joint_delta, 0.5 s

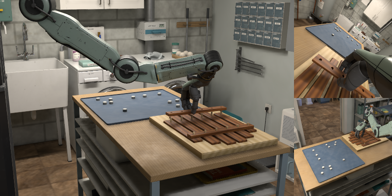R joints 15 48 53 37 -112 -101, 692 -55 84, 0 0 -100, -11 99 0, 25, tips 19 34 149, 31 78 150, 8 78 150, -13 52 67. Torso joints 695. Base. Camera 27 -1492 568, 30 92 -27, 95 -31 0

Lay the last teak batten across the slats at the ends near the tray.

R504487508510518489485t502518495i499491497m500492497r500499501 B500500500
